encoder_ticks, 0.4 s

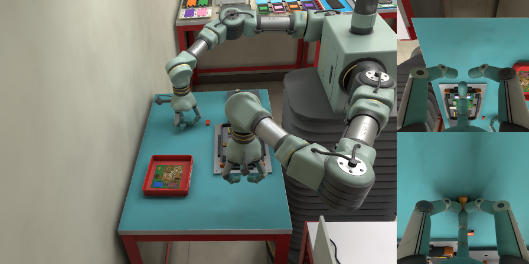R joints 97 6 -114 64 -98 87 -32, 591 -24 4, 0 0 -100, -50 -87 0, 7, tips 0 -12 132, 11 6 132, -10 6 132. L joints 95 70 -86 123 -124 119 44, 385 346 94, 0 0 -100, 86 51 0, 22, tips 0 20 132, 16 -10 133, -16 -10 133. Torso joints 254. Base. Camera 403 1055 825, 10 -78 -62, -99 -6 -9
3157,2112,756,2771,930,3040,1685,7,0,-12,132,11,6,132,-10,6,132,3134,2843,1074,3450,638,3404,2547,22,0,20,132,16,-10,133,-16,-10,133,254,0,0,2048

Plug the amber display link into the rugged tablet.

3193,2115,764,2796,940,3066,1690,0,0,-9,131,8,4,129,-7,4,130,3135,2843,1074,3451,638,3404,2548,23,0,19,132,17,-10,133,-17,-10,132,254,0,0,2048
